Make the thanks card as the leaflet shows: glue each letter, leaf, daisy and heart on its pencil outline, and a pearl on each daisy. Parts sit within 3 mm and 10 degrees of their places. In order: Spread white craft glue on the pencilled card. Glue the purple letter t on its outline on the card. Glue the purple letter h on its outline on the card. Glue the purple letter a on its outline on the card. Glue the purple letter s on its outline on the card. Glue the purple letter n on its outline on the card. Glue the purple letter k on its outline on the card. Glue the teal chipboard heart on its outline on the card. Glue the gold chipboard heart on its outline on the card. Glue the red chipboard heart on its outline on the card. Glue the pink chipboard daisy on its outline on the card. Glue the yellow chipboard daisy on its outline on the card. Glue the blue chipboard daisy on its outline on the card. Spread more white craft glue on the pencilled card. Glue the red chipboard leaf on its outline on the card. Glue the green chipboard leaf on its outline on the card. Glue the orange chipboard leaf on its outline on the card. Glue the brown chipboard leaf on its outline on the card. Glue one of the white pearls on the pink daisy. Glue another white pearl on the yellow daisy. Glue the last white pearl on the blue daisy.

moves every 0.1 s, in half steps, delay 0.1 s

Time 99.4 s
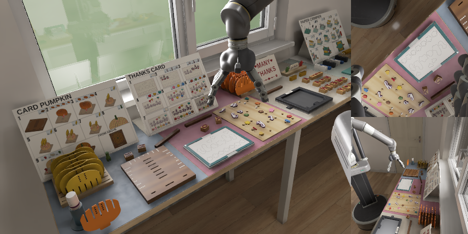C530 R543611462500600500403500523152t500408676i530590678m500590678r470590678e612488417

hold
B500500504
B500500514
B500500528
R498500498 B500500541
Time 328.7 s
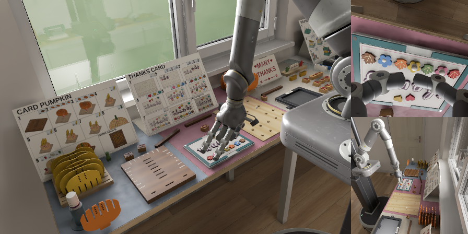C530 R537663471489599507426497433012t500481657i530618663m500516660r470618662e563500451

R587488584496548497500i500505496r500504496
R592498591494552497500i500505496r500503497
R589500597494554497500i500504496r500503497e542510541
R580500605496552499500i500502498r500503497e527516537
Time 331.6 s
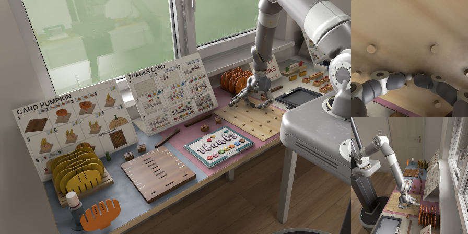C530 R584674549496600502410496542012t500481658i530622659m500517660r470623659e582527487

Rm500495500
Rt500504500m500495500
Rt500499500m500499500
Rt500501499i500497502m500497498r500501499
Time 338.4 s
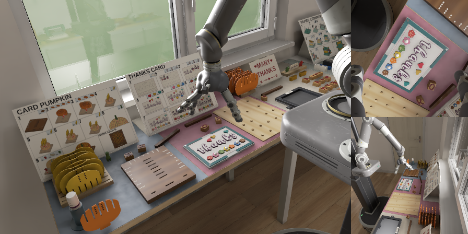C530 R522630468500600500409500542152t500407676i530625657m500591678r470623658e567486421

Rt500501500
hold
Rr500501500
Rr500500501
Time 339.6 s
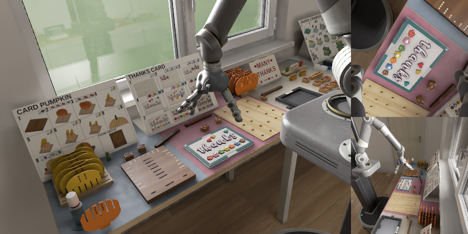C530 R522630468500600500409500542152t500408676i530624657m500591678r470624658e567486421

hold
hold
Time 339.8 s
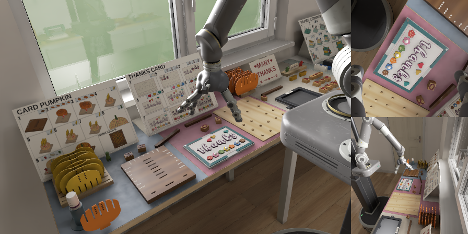C530 R522630468500600500409500542152t500408676i530624657m500591678r470623658e567486421

hold
hold
hold
hold
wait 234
done
